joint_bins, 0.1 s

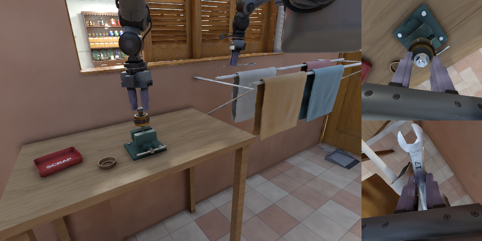R joints 2 119 -11 133 -56 13 -74, 339 -410 257, 12 7 -99, 50 -87 0, 18. L joints 110 34 -126 98 -63 13 -110, 510 227 171, 0 0 -100, -99 -15 0, 34. Torso joints 448. Base. Camera 65 742 370, 45 -82 -36, -88 -46 -4

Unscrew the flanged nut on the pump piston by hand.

128 128 128 128 128 128 128 21 131 127 125 128 130 130 91 25 128 128 128 128
